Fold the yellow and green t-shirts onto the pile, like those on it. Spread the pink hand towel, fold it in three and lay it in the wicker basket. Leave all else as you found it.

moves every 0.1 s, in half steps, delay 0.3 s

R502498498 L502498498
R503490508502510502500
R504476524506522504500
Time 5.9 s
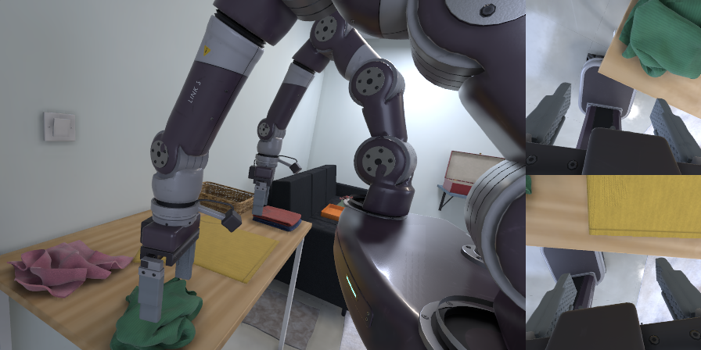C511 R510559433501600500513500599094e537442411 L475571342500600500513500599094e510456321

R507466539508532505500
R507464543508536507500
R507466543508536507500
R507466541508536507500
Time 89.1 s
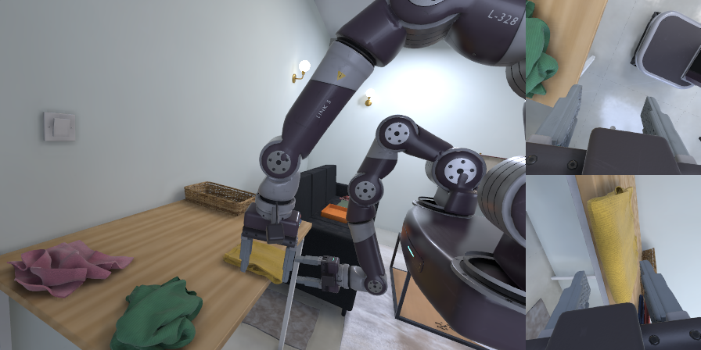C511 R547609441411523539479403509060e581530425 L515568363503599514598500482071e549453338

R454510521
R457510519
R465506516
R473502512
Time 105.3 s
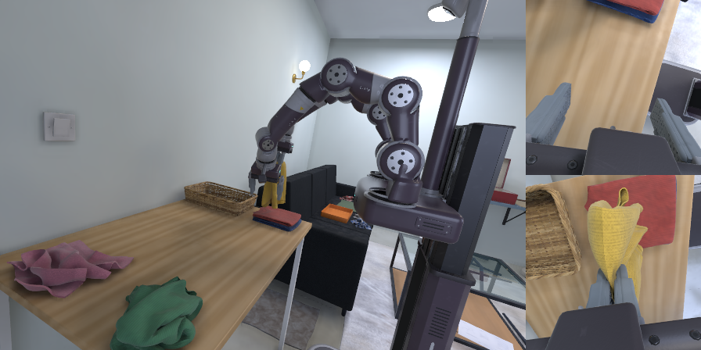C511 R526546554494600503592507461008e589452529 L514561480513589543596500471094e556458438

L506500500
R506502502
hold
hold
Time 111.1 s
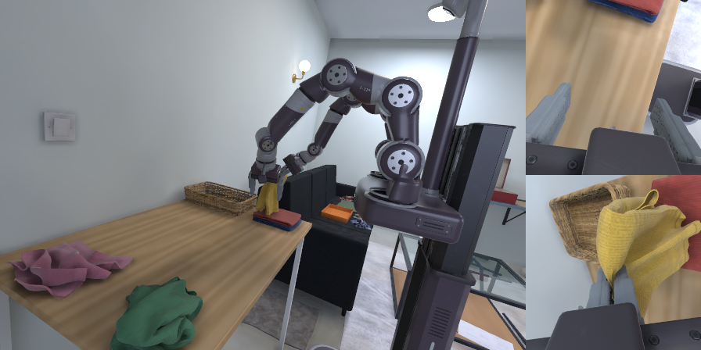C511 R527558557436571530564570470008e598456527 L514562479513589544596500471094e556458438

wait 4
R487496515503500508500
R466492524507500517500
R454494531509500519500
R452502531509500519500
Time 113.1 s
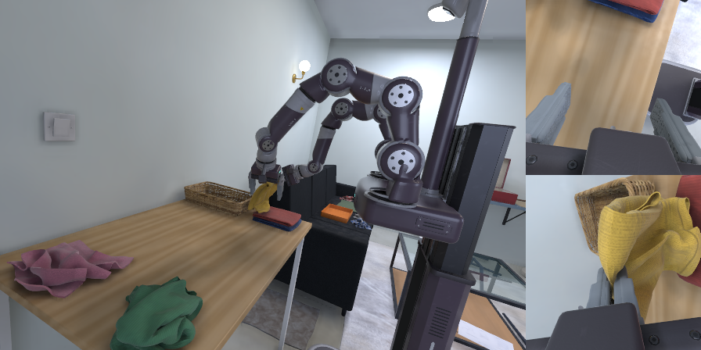C511 R523566559421551535546586479008e590471532 L514562479513589544596500471094e556458438

R537526491
R516512499502500502500
R506504502
hold
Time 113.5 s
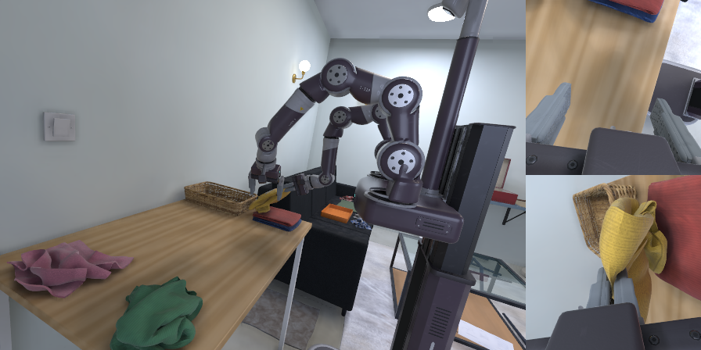C511 R536575554418544536540590482008e591481534 L514562479513589544596500471094e556458438

hold
hold
hold
hold
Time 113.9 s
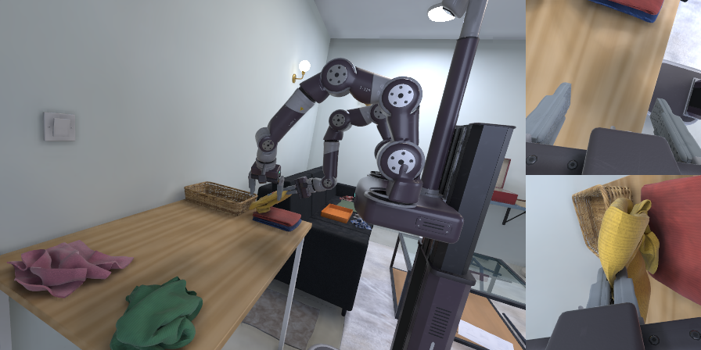C511 R537575554418544536540590482008e590481533 L514562479513589544596500471094e556458438

hold
R527514494502498504500
R547528485504496506500
R557538482505496508500
R557542484503498510500
R553548486503498510500
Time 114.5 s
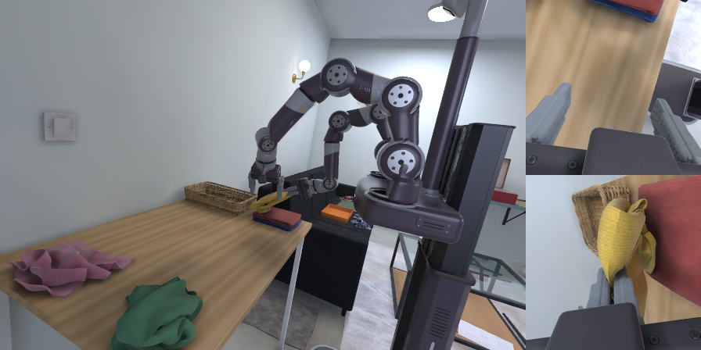C511 R541578552416542536538591484008e591485534 L514562479513589544596500471094e556458438

R547550487505498508500
R541550491505498508500
R534548494503498508500
R522532500
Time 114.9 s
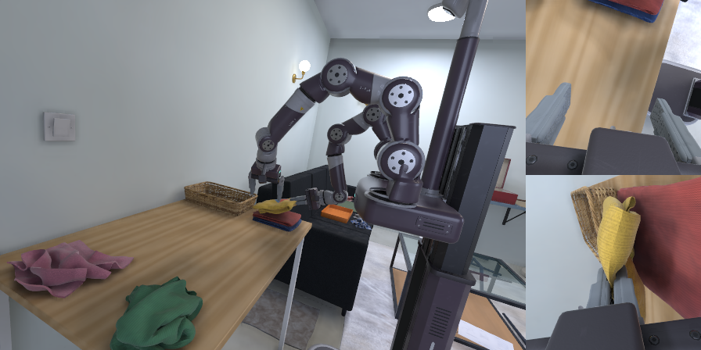C511 R551587548413535536532594487008e593500537 L514562479513589544596500471094e556458438

hold
hold
hold
hold
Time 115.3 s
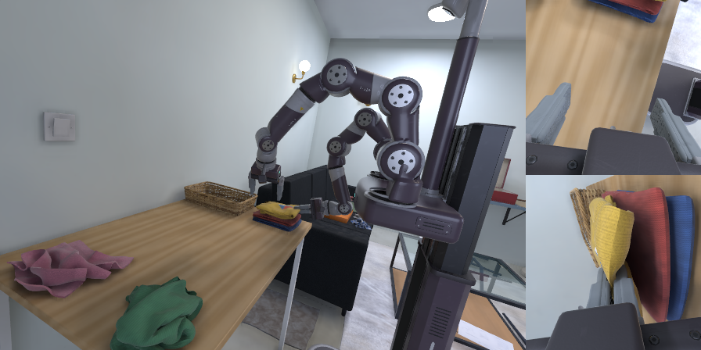C511 R554593547412531535529595489008e595510539 L514562479513589544596500471094e556458438

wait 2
R518508501498500496500
R530512496496502494500e475500480
R536516495497502492500e471502482
R534516494497502492500e471500482
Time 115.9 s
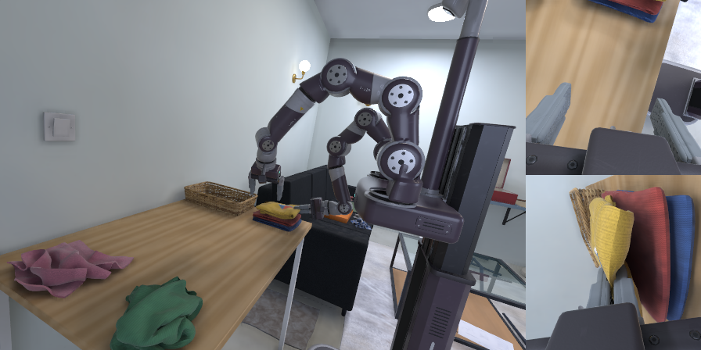C511 R554593547412531535529595488008e595510538 L514562479513589544596500471094e556458438

R534516496497502492500
R528514498
R520510501500500496500
R512506505500500498500
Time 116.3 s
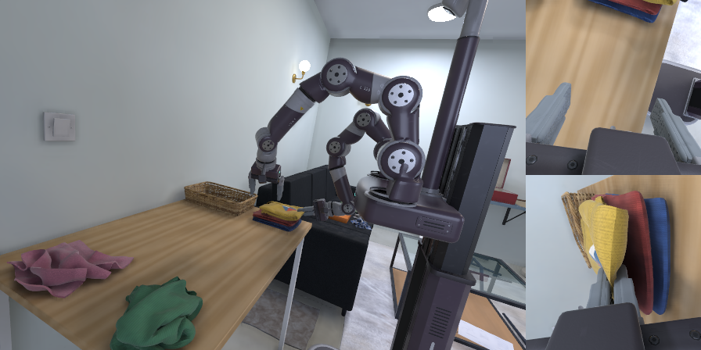C511 R560595544414537536534593485008e595511540 L514562479513589544596500471094e556458438

hold
hold
hold
hold
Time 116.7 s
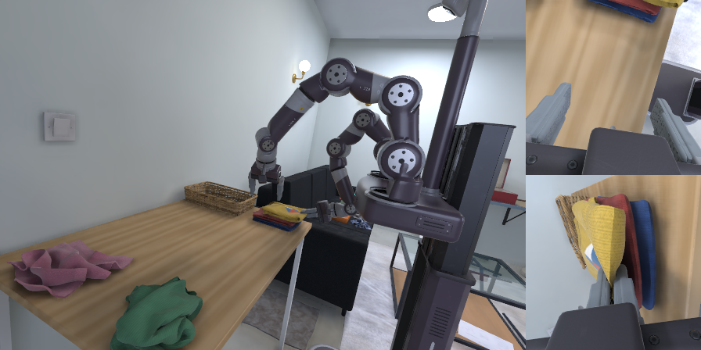C511 R563597543415539536536592485008e595512540 L514562479513589544596500471094e556458438

hold
R506504504
hold
hold
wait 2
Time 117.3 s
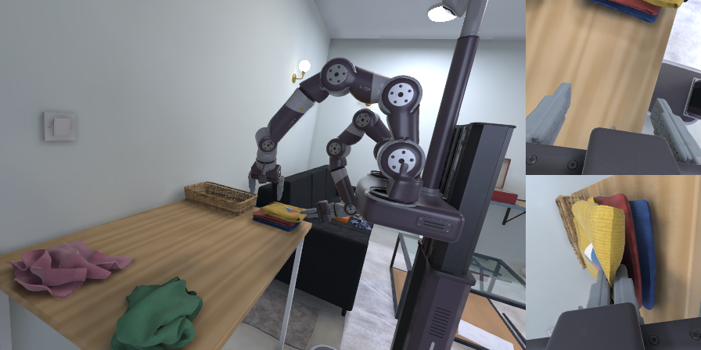C511 R563597543416539537536592485008e595512539 L514562479513589544596500471094e556458438

Re465498481
Re459500485
R505498508e457498485
R499478512500502500500
R489456513500504500500
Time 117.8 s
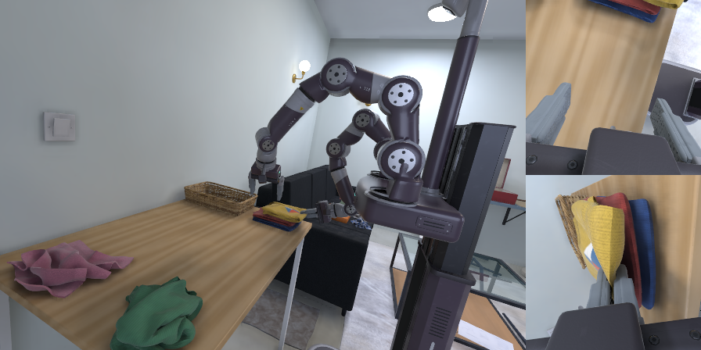C511 R563597543416539536536592485008e593512540 L514562479513589544596500471094e556458438

R471434518
R454422523500500498500
R442418530
R435418533
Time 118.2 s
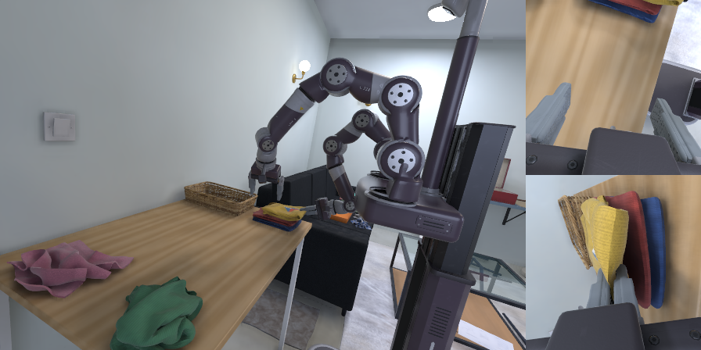C511 R560590544416540538536592484008e589503539 L514562479513589544596500471094e556458438

R433420537500500502500
R431422537
R429424535
R427424535
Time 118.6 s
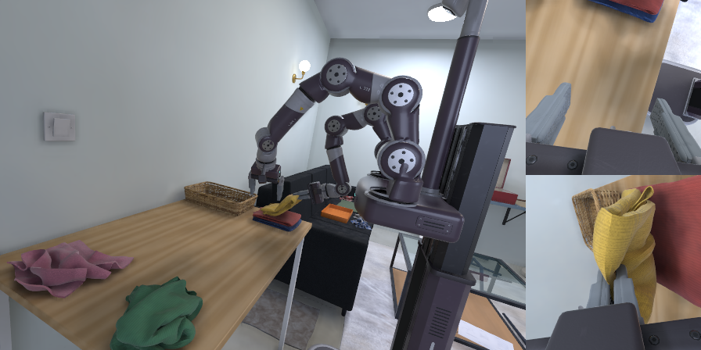C511 R547573549417541538537591484008e588480535 L514562479513589544596500471094e556458438

R427428537
R427432537
R423444539
R419456540
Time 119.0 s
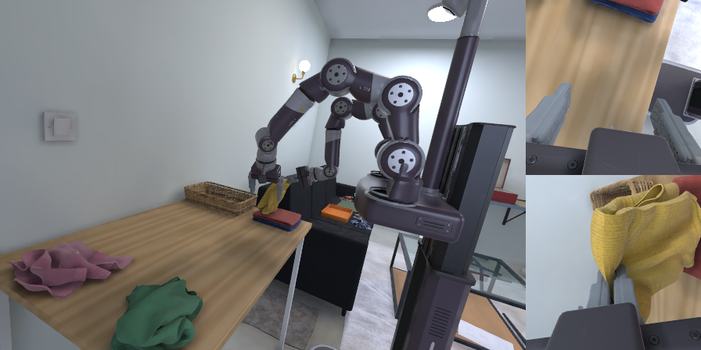C511 R531557556417540538537591484008e591464531 L514562479513589544596500471094e556458438

R413470542
R411482544
R413494544
R419504542
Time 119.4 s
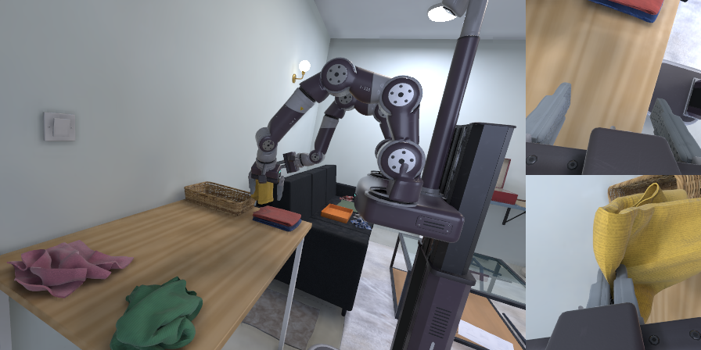C511 R514546563417540538537591484008e590459531 L514562479513589544596500471094e556458438

R431518535500500502500
R448530526
R475526516
hold
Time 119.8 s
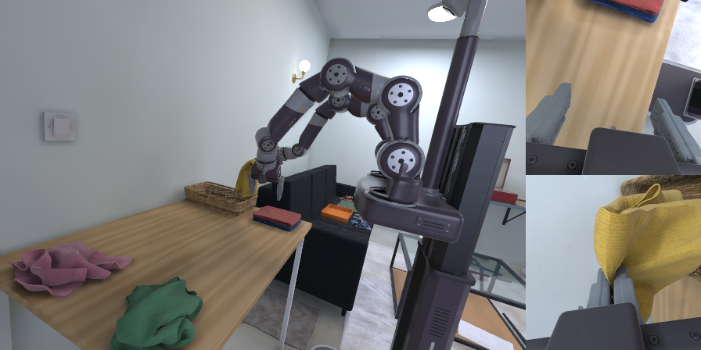C511 R495545571417541538537591484008e583465534 L514562479513589544596500471094e556458438

R508504505
hold
hold
hold
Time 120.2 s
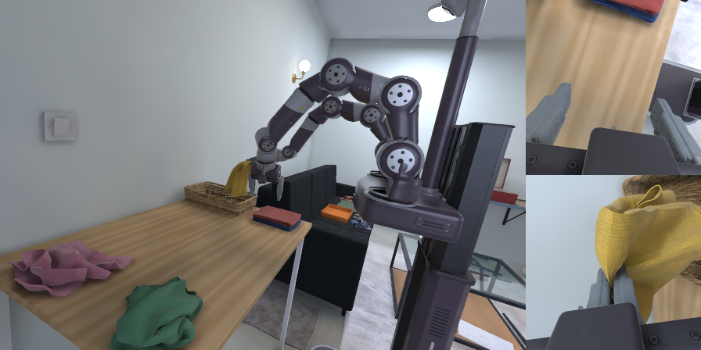C511 R489548574416540537537592483008e580469535 L514562479513589544596500471094e556458438

R506502506
R506502506
hold
hold
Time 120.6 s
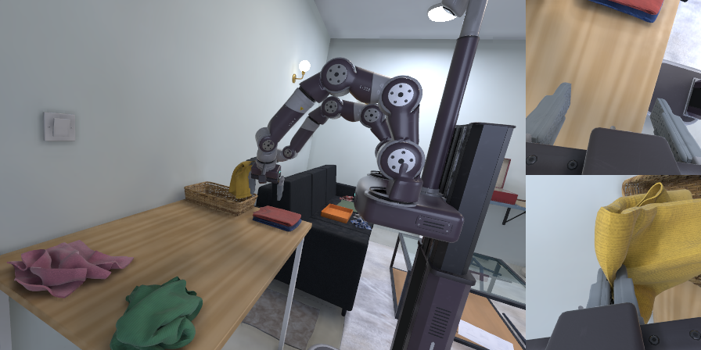C511 R489549574417540537537592483008e580469535 L514562479513589544596500471094e556458438

hold
hold
hold
hold
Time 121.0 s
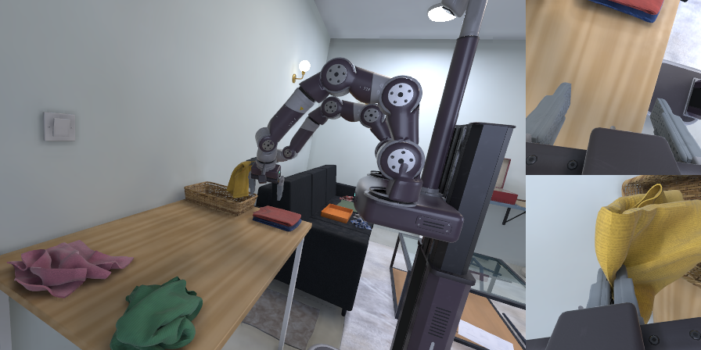C511 R489549574417540538537592483008e580469535 L514562479513589544596500471094e556458438

hold
hold
hold
hold
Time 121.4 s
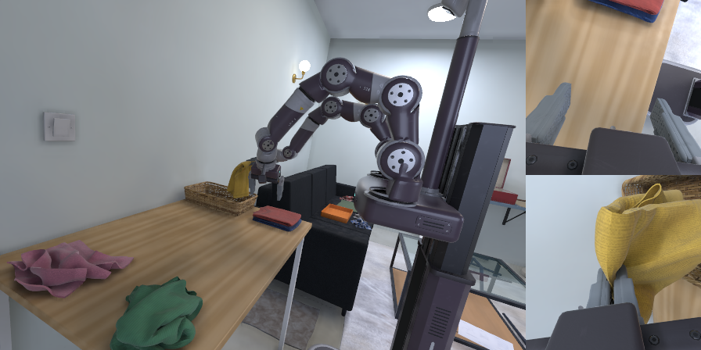C511 R489549574417540537537592483008e580469535 L514562479513589544596500471094e556458438

hold
hold
hold
hold
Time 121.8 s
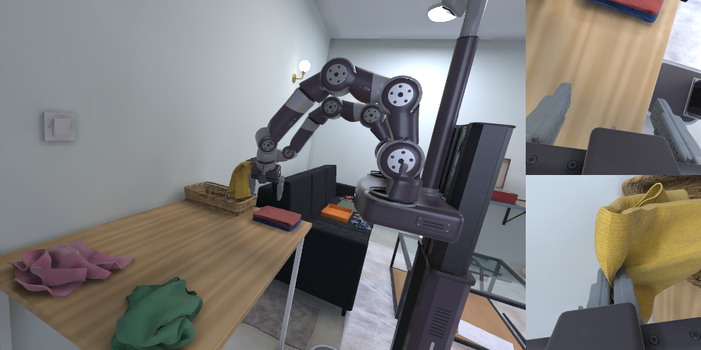C511 R489549574417540537537592483008e580469535 L514562479513589544596500471094e556458438

hold
hold
hold
hold
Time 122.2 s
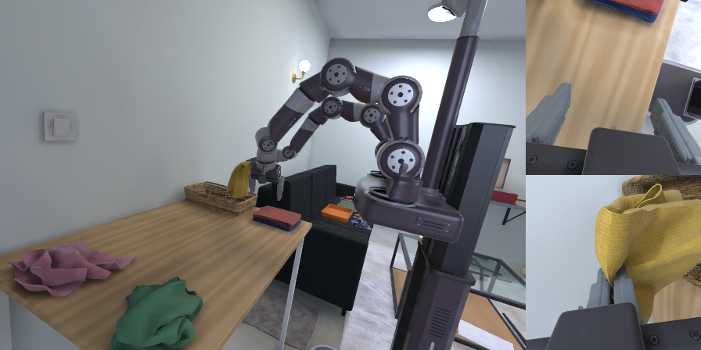C511 R489549574417540537537592483008e580469535 L514562479513589544596500471094e556458438

hold
hold
hold
R483504513502500504500
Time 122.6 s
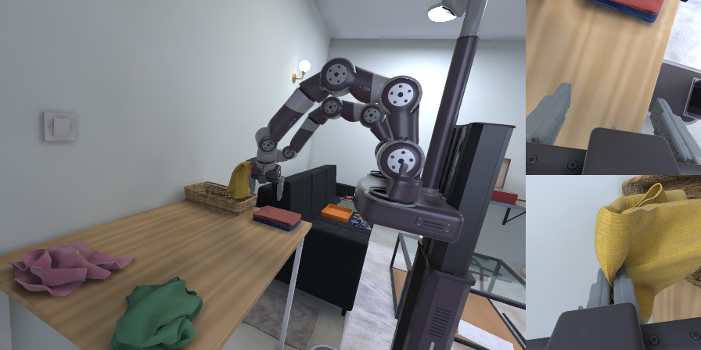C511 R489549574417540537537592483008e580469535 L514562479513589544596500471094e556458438

R462512521504500506500
R460532521503500508500
R475550516505500510500
R497560508505500510500
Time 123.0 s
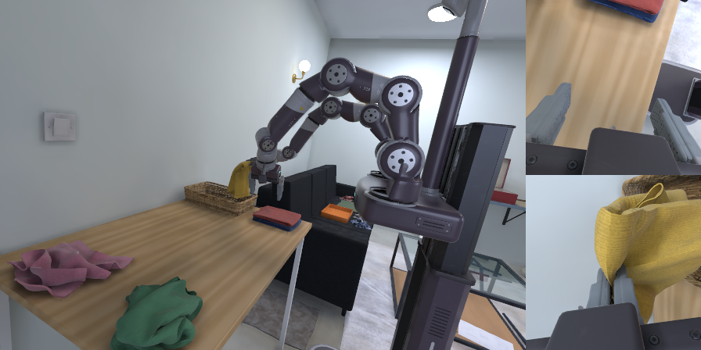C511 R486549575416539538535592484008e577473536 L514562479513589544596500471094e556458438

R518564499505500510500
R543560487503500508500
R562554478504500506500
R574546473504500506500
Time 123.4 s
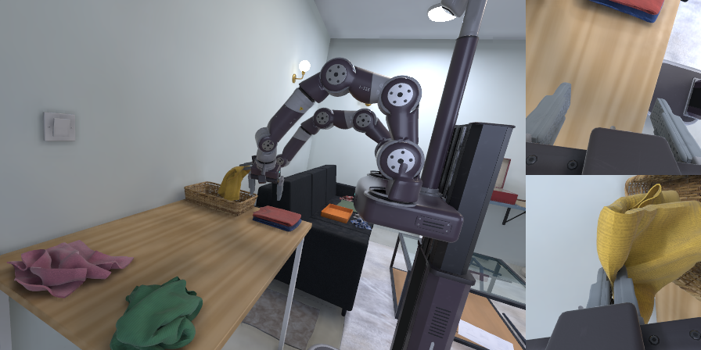C511 R481560578414533538530594487008e573486538 L514562479513589544596500471094e556457438

R578542472502500506500
R580542470502500506500
R580542470
R580542470504500504500
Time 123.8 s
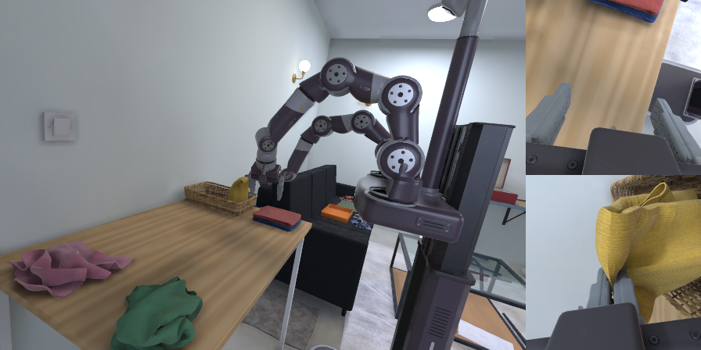C511 R494570572412528539526596489008e575491538 L514562479513589544596500471094e556458438

R580540470504500504500
R580538470502500504500
R580532472
R576528473
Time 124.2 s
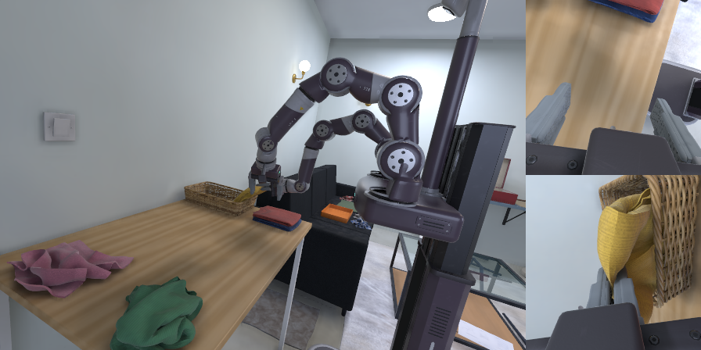C511 R510579565412525539523597490008e577497538 L514562479513589544596500471094e556458438

R568522477
R543514485
hold
hold
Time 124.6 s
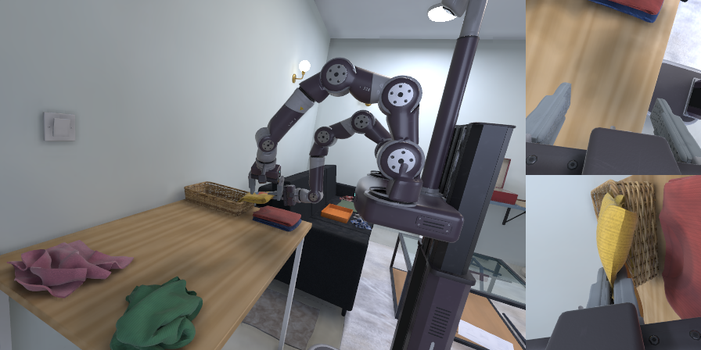C511 R523584560411524539522597490008e579501538 L514562479513589544596500471094e556458438

hold
hold
R504500502
hold
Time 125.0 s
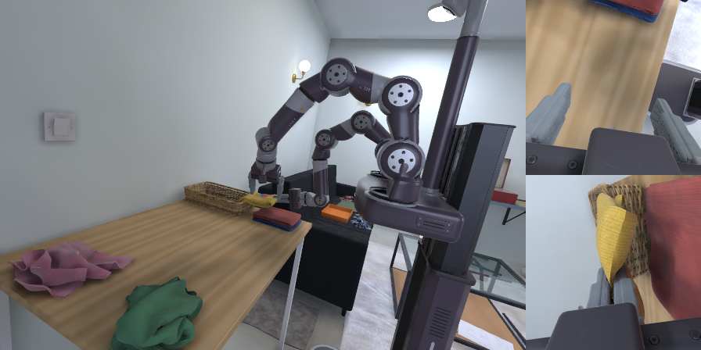C511 R528586558411524539522597490008e580503538 L514562479513589544596500471094e556458438

R504500500
hold
R504500502
hold
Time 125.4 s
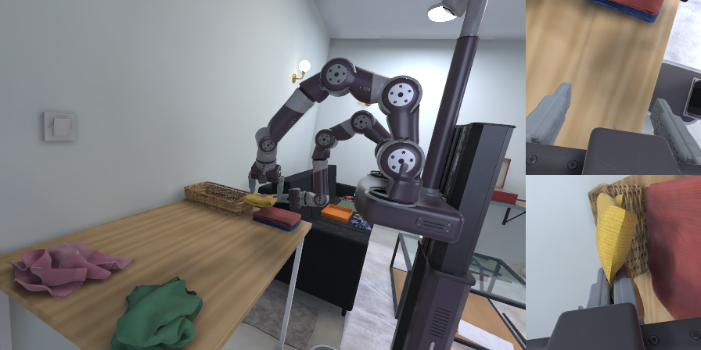C511 R528585557411524539522597490008e580503538 L514562479513589544596500471094e556458438

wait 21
R522520496497498492500
R539538487493498483500
R547546485491498479500
R545544487491500481500
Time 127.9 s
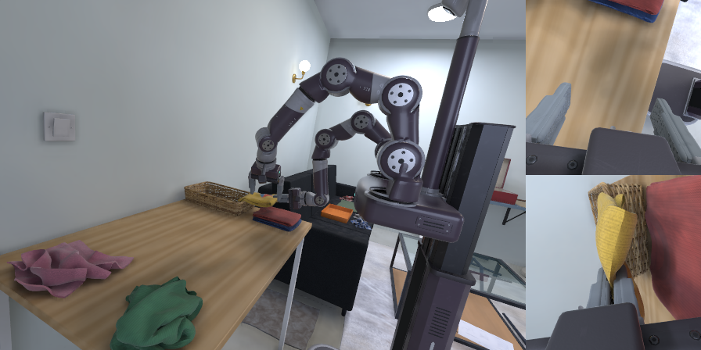C511 R530587557412526539524597489008e580503538 L514562479513589544596500471094e556458438

R543540487495500488500
R541534487496500494500
R543528487500500498500
R545522487502500502500
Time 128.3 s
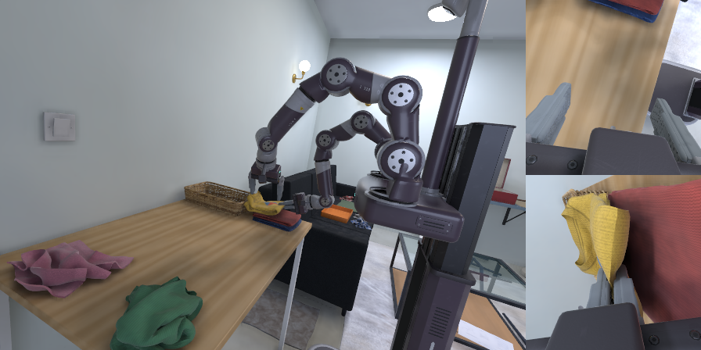C511 R538595553415539537536592484008e581505539 L514562479513589544596500471094e556458438

R547518485504500506500
R547516487503500508500
R543514489503500508500
R541514491502500506500
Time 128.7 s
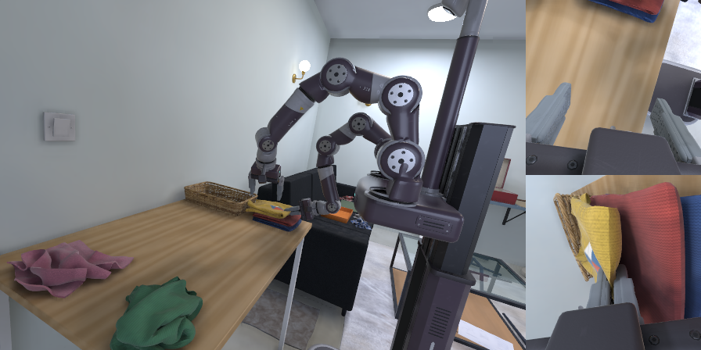C511 R546599550415538537534593485008e584512539 L514562479513589544596500471094e556458438

R532514494502500502500
R524512498500500502500e481514481
R516510501
R510510503
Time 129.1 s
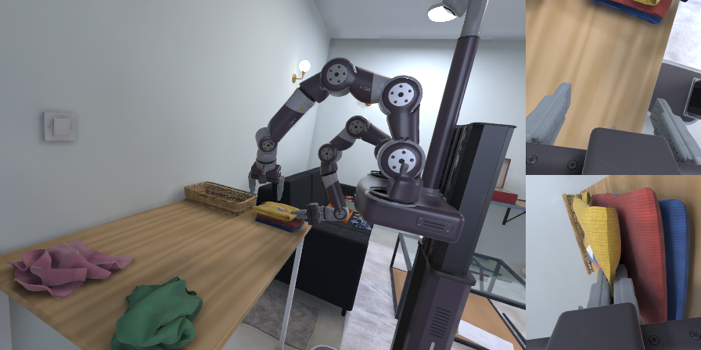C511 R553600547413530538528595488008e587520539 L514562479513589544596500471094e556458438

hold
hold
hold
R502508506
R493506510
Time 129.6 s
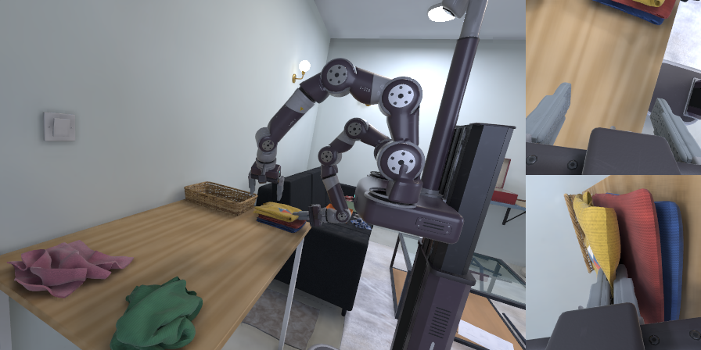C511 R554601547412529539527596488008e587521540 L514562479513589544596500471094e556458438

R481506513
R473506514
R471506514
R473506512
R481506509
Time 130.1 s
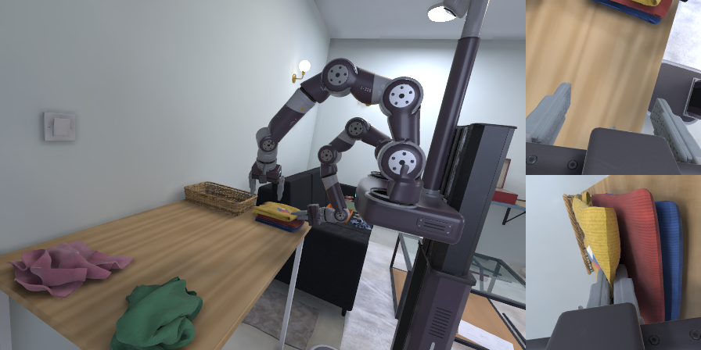C511 R552601547413530539528595488008e586520539 L514561479513589544596500471094e556458438

hold
hold
hold
hold
